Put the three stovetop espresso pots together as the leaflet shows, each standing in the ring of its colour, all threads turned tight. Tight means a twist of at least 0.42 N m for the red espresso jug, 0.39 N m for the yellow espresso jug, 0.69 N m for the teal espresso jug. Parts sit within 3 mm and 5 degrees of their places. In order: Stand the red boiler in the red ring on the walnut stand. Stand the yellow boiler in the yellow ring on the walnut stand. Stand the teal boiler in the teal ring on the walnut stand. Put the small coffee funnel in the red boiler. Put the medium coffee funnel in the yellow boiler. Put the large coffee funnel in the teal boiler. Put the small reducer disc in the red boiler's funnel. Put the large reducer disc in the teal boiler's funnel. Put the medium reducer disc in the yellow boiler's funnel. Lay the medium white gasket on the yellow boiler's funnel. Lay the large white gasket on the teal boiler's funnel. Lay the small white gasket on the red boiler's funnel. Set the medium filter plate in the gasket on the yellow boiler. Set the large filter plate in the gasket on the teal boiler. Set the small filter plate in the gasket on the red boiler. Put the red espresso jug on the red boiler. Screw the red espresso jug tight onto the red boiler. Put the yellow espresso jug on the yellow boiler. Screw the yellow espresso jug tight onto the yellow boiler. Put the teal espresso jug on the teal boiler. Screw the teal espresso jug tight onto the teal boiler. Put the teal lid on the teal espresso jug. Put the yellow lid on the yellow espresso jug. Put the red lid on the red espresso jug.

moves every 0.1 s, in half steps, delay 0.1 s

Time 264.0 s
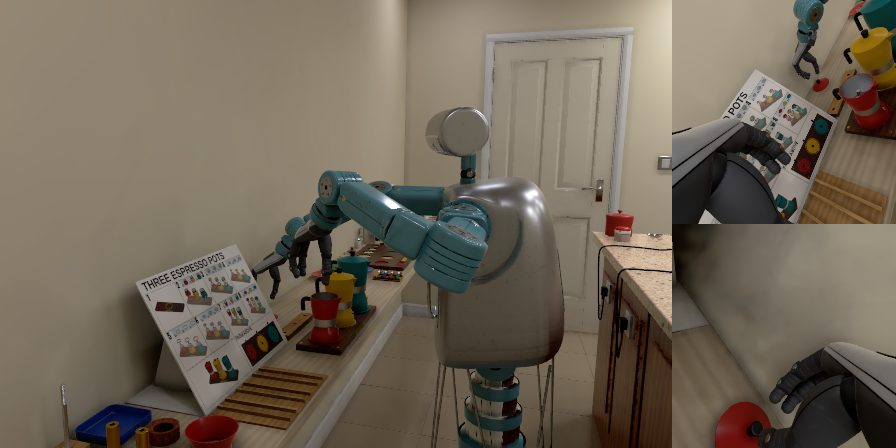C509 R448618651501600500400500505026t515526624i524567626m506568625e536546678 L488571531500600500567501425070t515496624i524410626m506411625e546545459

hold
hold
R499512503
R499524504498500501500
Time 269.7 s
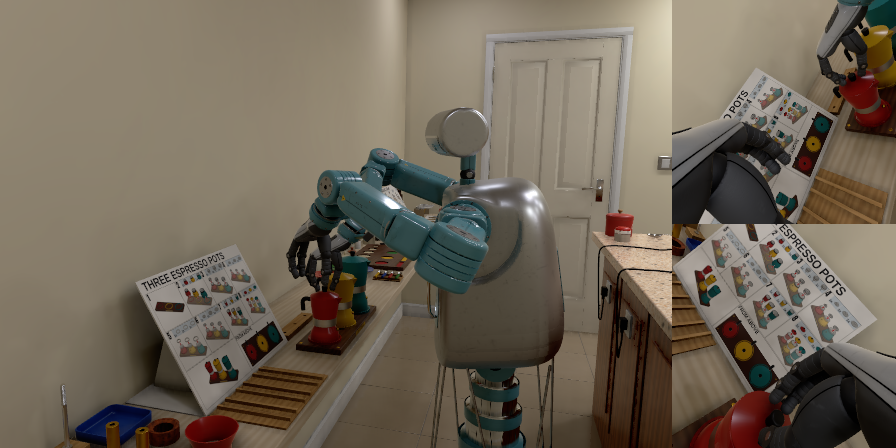C509 R494593597498600498400498496026t515527625i524567626m506567626e536520666 L488571531500600500567500425070t515496624i524410626m506411625e546545459

R538460582500496500500t500482500i500518500m500517500e549466582
R549466604500496500500i500513499m500513499e566472604
R551472611501494497500
R552474613501494497500m500503500
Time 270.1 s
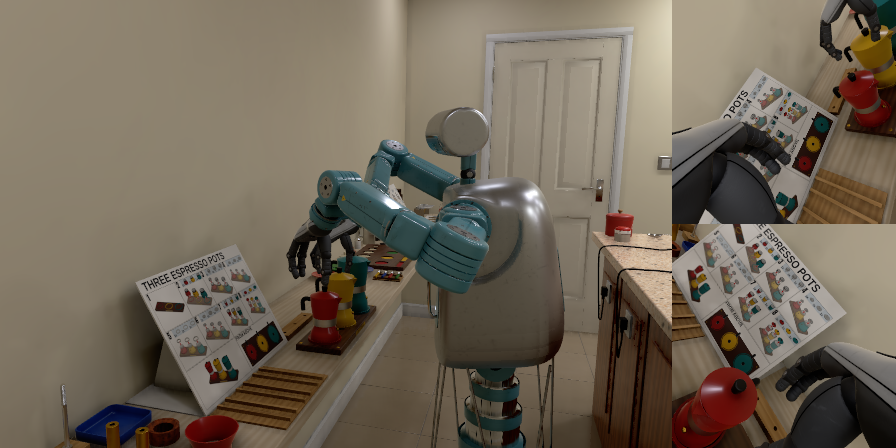C509 R501585612498600498400497494064t515507625i524587626m506586626e546513681 L488571531500600500567500425070t515496624i524410626m506411625e546545459

R555474614501494497500
R555476616503494497500e618508595
R553476615504494499500
R552474613502494499500
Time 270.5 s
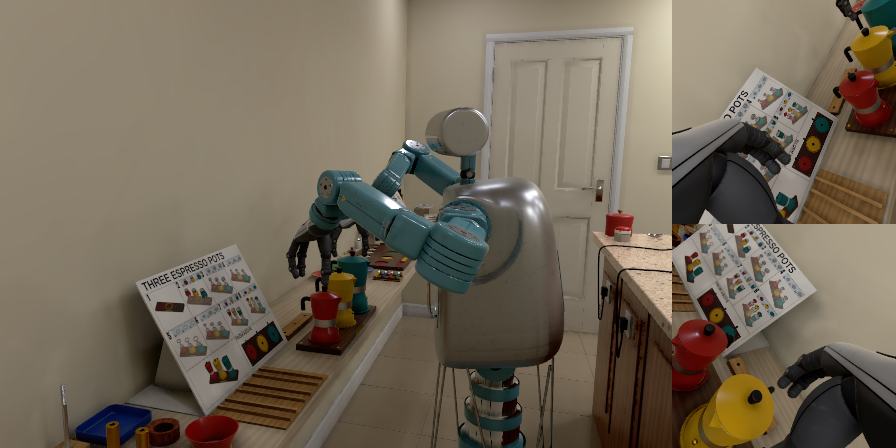C509 R513579636499600498401498489070t515505625i524589625m506590625e569514705 L488571531500600500567500425070t515496624i524410626m506411625e546545459

R553476615501494497500
R553476615
R553476615503494497500
R553474615
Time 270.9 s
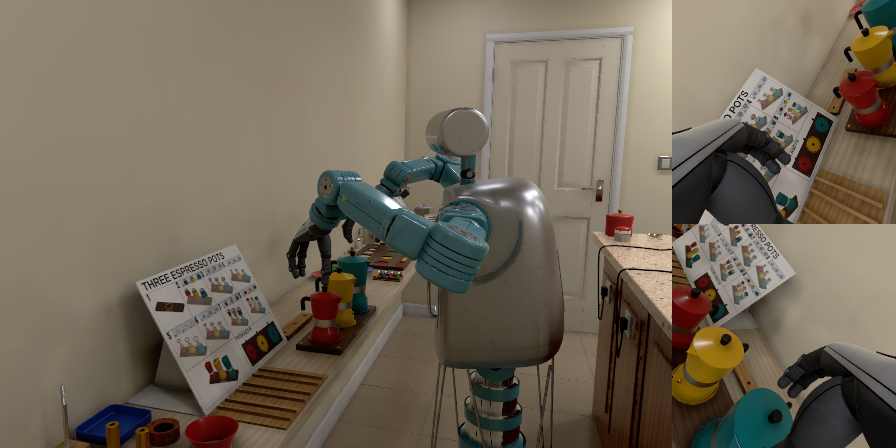C509 R524574661499600499401498486070t515505625i524589625m506590626e599527719 L488571531500600500567500425070t515496624i524410626m506411625e546545459

R553474615501494497500
R551476611501494497500
R549478604503494497500
R538484580
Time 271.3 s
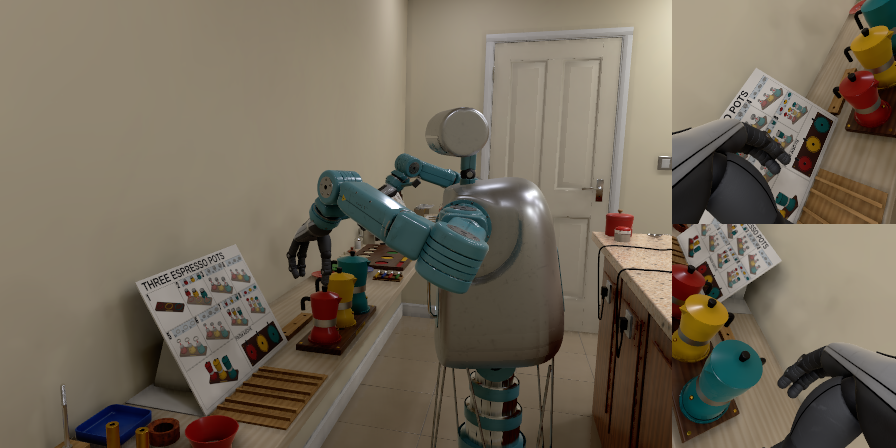C509 R536568685499600499402499481070t515505625i524589625m506590626e622544720 L488571531500600500567500425070t515496624i524410626m506411625e546545459

R524488555502498499500
R512494527
R503498509
R501500502501500497500
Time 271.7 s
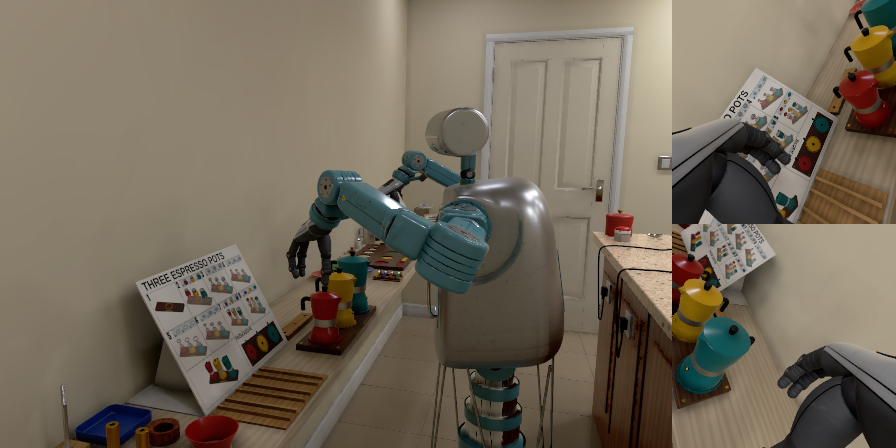C509 R542565697499600500402499479070t515505625i524589625m506590626e628550718 L488571531500600500567500425070t515496624i524410626m506411625e546545459

hold
hold
hold
hold
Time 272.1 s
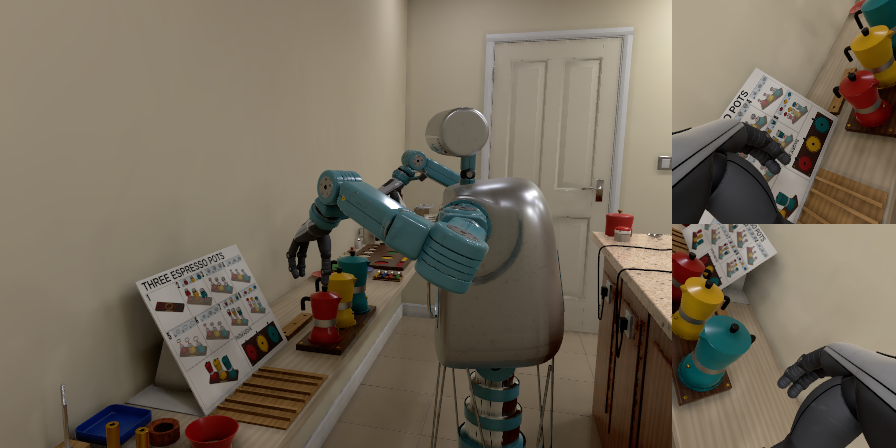C509 R542565697500600500402500479070t515505625i524589625m506590626e627549718 L488571531500600500567500425070t515496624i524410626m506411625e546545459

hold
hold
hold
hold
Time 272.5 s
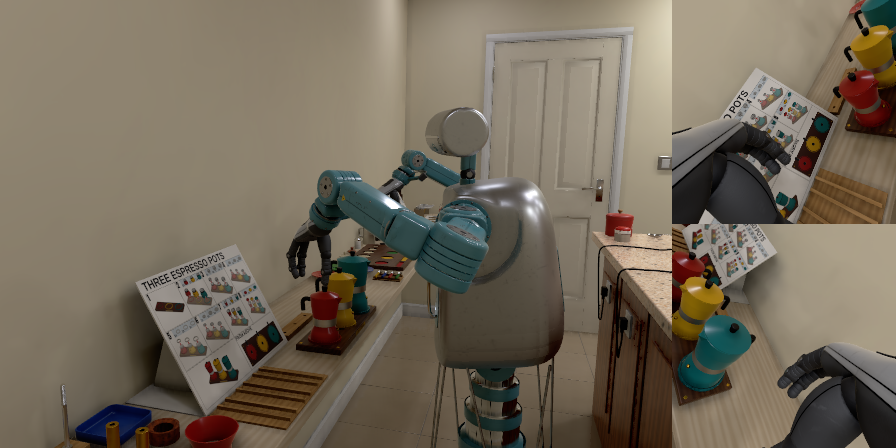C509 R542565697500600500402500479070t515505625i524589625m506590626e627549718 L488571531500600500567500425070t515496624i524410626m506411625e546545459

hold
hold
hold
hold
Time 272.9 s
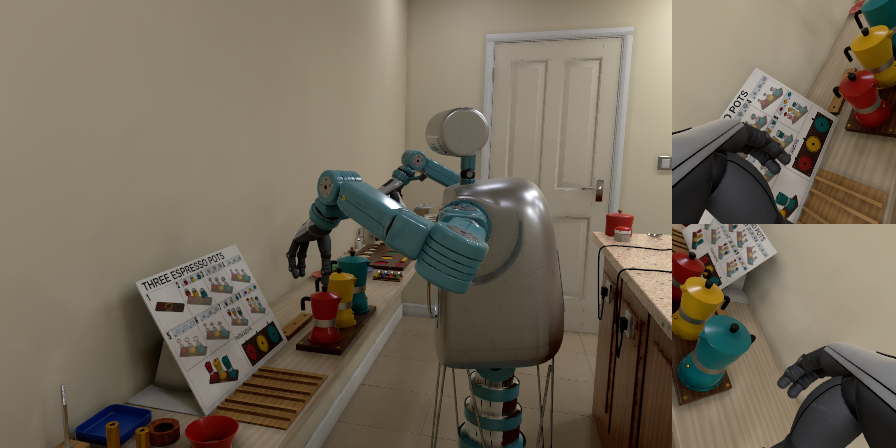C509 R542565697500600500402500479070t515505625i524589625m506590626e627549718 L488571531500600500567500425070t515496624i524410626m506411625e546545459

done
